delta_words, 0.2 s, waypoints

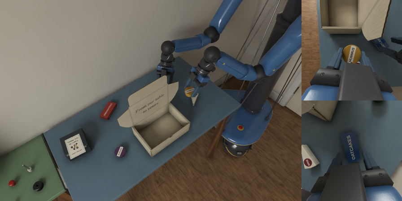R 7 936 837, -12 93 -35, -95 0 32, 63. L 141 852 708, -40 90 -19, -42 0 91, 54. Base. Camera 1000, -6 79 61, 100 8 0

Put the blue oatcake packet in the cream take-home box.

R down 5 near 5 ccw 3 L right 0 close 4 B500500500
